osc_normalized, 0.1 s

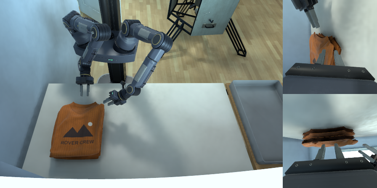R 463 -58 88, 89 16 -43, -18 98 0, 30. L 517 114 114, 14 -76 -64, -12 63 -77, 28. Base. Camera 1075 381 1132, -54 -5 -84, -14 99 3

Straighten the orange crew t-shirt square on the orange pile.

[0.011, -0.019, 0.015, -0.027, 0.038, 0.000, 0.45, -0.020, -0.007, 0.008, 0.032, -0.023, 0.028, 0.48, 0.000, 0.000, 0.000]
